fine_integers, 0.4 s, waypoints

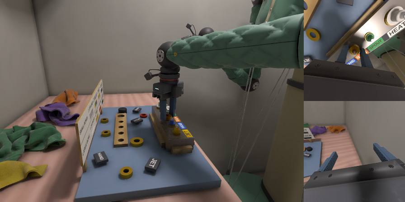R 595 -126 300, 93 -6 -37, 7 -94 34, 110. L 589 365 83, 0 0 -100, -64 -77 0, 36. Camera 577 941 322, 11 -94 -31, -99 -12 1
59494,-12625,29961,23884,3641,15982,11000,58874,36537,8305,29513,-10704,-47,3604

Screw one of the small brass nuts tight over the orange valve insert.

59478,-12618,29971,23878,3640,15986,11000,58852,36447,8321,31216,3643,-19,3604
